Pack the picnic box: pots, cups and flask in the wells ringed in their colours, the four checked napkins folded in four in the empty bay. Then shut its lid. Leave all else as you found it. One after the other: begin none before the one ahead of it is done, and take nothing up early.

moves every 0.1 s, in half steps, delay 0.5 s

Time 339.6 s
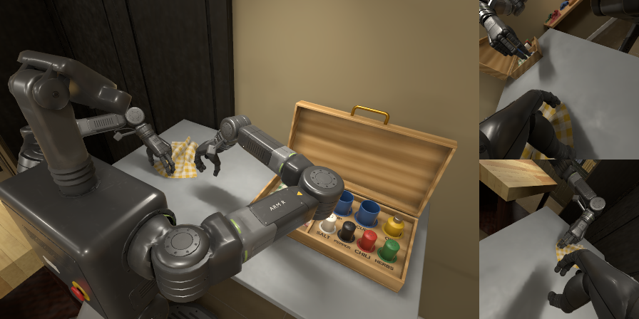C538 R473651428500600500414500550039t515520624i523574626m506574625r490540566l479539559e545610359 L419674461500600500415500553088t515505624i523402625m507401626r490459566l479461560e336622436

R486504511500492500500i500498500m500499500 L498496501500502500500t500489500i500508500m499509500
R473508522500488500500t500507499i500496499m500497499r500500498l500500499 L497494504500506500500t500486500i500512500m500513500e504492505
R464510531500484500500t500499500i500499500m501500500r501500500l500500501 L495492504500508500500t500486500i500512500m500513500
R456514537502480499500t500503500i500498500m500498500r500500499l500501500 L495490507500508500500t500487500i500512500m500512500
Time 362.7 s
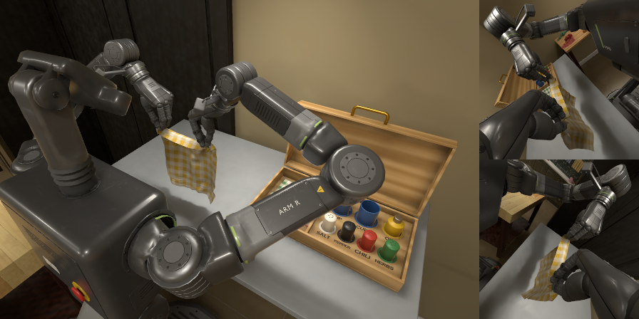C538 R476605404500600500419500559000t514538625i524547625m506549626r490543556l478542551e551583343 L439605427500600500413500550000t516460625i523441624m507447627r490457556l478458551e357599449

hold
hold
hold
hold
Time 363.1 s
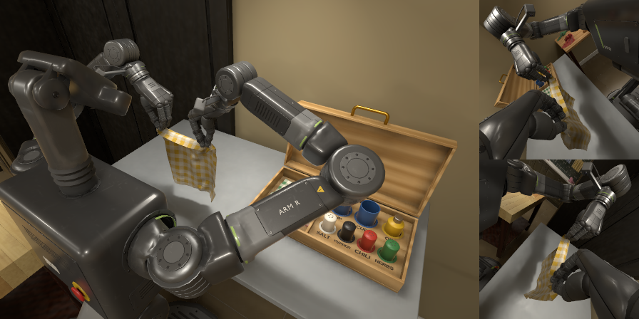C538 R476605404500600500419500559000t514538625i524547625m506549626r490543556l478542551e551583343 L439605427500600500413500550000t516460625i523441624m507447627r490457556l478458551e357599449

hold
hold
hold
hold
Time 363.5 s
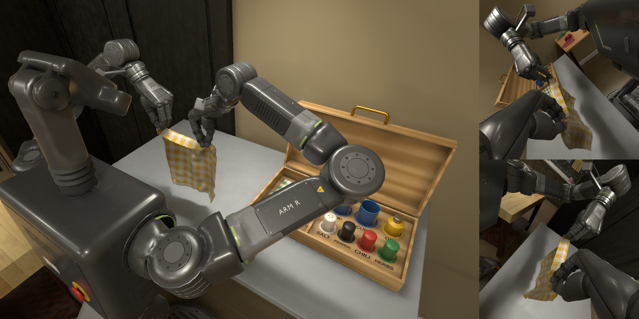C538 R476605404500600500419500559000t514538625i524547625m506549626r490543556l478542551e551583343 L439605427500600500413500550000t516460625i523441624m507447627r490457556l478458551e357599449

hold
hold
hold
hold
